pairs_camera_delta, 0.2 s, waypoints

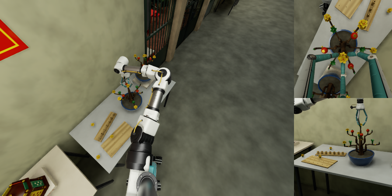R -193 -127 1095, 0 53 85, -84 -46 29, 33, tips 0 -22 197, 21 11 198, -19 11 198. Base. Head -83 58. Camera 1255, 0 -53 -85

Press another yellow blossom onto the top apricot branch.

position x=+0 y=+1 z=+0 rotation rx=+0.1 ry=+0.1 rz=-0.1 grip=+1 thumb thumb_x=+0 thumb_y=-1 thumb_z=+0 index index_x=+0 index_y=+1 index_z=+0 middle middle_x=-1 middle_y=+1 middle_z=+0 | head pan=+0.1 tilt=+0.0
